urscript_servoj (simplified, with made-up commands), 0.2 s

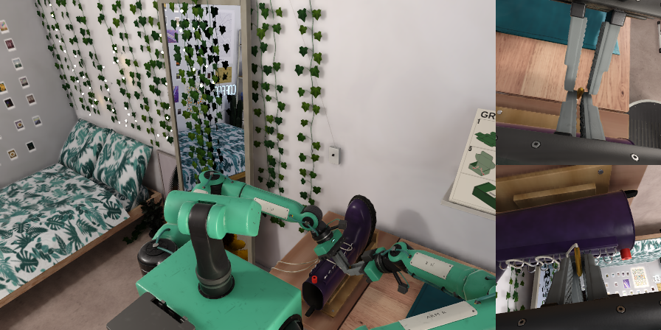R joints 106 45 -126 108 -36 30 110, 553 -95 933, 1 74 -67, -100 -2 -3, 16. L joints 89 27 -100 102 -78 40 -24, 553 -70 925, 0 -66 -75, -100 0 0, 6. Torso joints 605. Base. Camera -308 -469 1903, 63 58 -51, 63 -77 -10
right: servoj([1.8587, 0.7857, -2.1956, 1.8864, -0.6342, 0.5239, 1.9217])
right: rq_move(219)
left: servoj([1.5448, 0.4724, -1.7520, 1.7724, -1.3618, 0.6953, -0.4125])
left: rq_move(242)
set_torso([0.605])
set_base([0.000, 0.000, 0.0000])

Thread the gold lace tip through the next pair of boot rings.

right: servoj([1.8212, 0.8311, -2.1713, 1.8816, -0.6659, 0.5506, 1.8126])
left: servoj([1.5805, 0.4686, -1.7819, 1.7779, -1.3361, 0.6775, -0.3005])
left: rq_move(255)
set_torso([0.600])
set_base([0.000, 0.000, 0.0001])
